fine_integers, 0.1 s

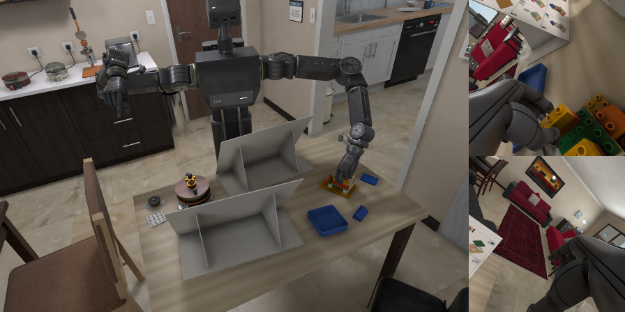R 431 -371 451, 34 0 -94, 94 0 34, 55, tips 13 -7 104, 13 85 105, 5 36 62, -8 33 55, -18 33 50. L 465 387 63, 2 -1 -100, -65 76 -2, 10, tips 12 -28 104, 21 -51 105, 6 -51 104, -9 -36 47, -18 -35 43. Base. Camera 1279 -77 817, -82 4 -57, 11 99 -8
43148,-37063,45077,20344,20343,3565,5528,1272,-702,10433,1257,8549,10500,526,3623,6190,-802,3348,5518,-1811,3321,4968,46462,38681,6314,-10897,29334,-194,960,1229,-2841,10428,2123,-5072,10479,552,-5050,10424,-870,-3581,4695,-1838,-3510,4279,0,0,0

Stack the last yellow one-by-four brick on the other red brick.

43306,-36980,45081,20344,20346,3545,5517,1279,-705,10442,1258,8566,10520,527,3624,6199,-803,3335,5462,-1799,3321,4977,46466,38693,6218,-10859,29382,-166,0,1527,-5735,9033,1823,-3755,9990,387,-3713,9801,-881,-3606,4688,-1803,-3510,4269,-5,-19,-2
